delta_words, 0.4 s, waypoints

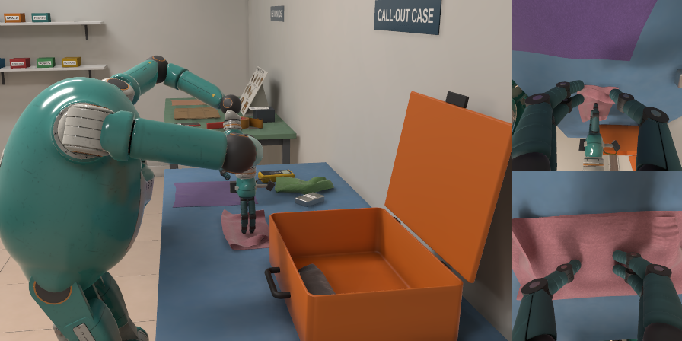R -32 601 1552, 0 100 -1, 13 -1 -99, 46, tips 0 -32 145, 12 31 147, -12 31 147. L -70 514 1780, 7 91 -41, 99 0 15, 36, tips 0 27 145, 12 -26 146, -12 -26 146. Base. Camera 1419, 0 27 96, 100 1 0

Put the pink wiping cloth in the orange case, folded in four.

R down 4 tipaway 0 close 8t500505500i500495500m500495500 L right 0t500501500i500500500m500499500 B500500500
